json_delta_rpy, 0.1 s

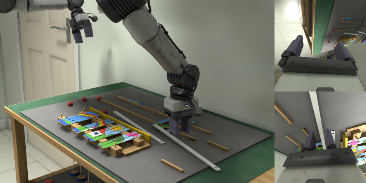R 290 -447 59, 0 2 -100, -100 -8 0, 31. L 223 329 235, 10 -38 -92, 22 -89 40, 94. Base. Camera -268 -1322 492, 41 87 -29, 91 -42 1

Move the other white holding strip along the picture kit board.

{"right": {"position": {"x": 0.5, "y": -5.4, "z": -7.7}, "rotation": {"roll": 0.1, "pitch": 0.0, "yaw": 0.0}, "grip": 0.23}}
